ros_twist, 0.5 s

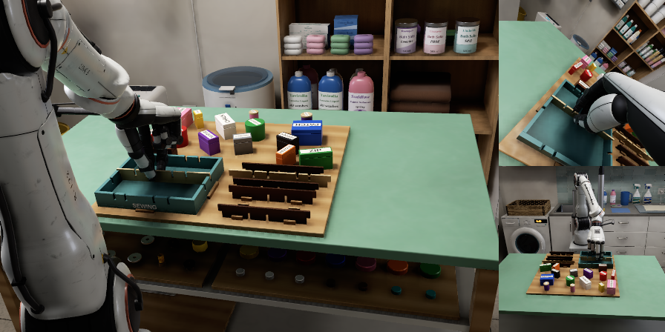R 537 133 53, 9 -4 -100, 100 3 8, 0, tips 22 56 177, 34 77 178, 9 76 179, -14 60 80, -31 60 72. Base. Camera -332 -343 559, 84 26 -47, 25 -97 -8

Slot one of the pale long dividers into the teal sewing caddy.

twist: {linear: {x: 0.000, y: 0.000, z: 0.022}, angular: {x: 0.00, y: 0.00, z: 0.00}}
gripper: {position: 0.010}
thumb: {thumb_x: -0.002, thumb_y: -0.025, thumb_z: 0.003}
index: {index_x: 0.001, index_y: 0.021, index_z: 0.001}
middle: {middle_x: 0.001, middle_y: 0.021, middle_z: 0.002}
ring: {ring_x: 0.000, ring_y: 0.001, ring_z: 0.004}
little: {little_x: 0.000, little_y: -0.003, little_z: 0.003}
cmd_vel: {linear: {x: 0.000, y: 0.000}, angular: {z: 0.000}}
